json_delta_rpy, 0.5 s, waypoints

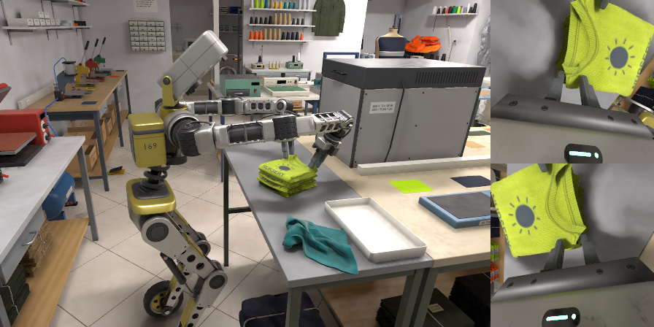R 536 -233 954, -29 29 -91, 93 31 -20, 32. L 494 -103 953, -6 -41 -91, -93 -31 20, 30. Base. Camera -214 -1254 1457, 37 85 -38, 92 -40 2

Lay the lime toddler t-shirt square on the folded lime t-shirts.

{"right": {"position": {"x": 50.7, "y": 17.5, "z": 13.3}, "rotation": {"roll": 7.2, "pitch": -20.5, "yaw": -1.1}}, "left": {"position": {"x": 50.6, "y": 16.6, "z": 13.0}, "rotation": {"roll": 7.0, "pitch": -20.0, "yaw": -1.3}, "grip": 0.31}}
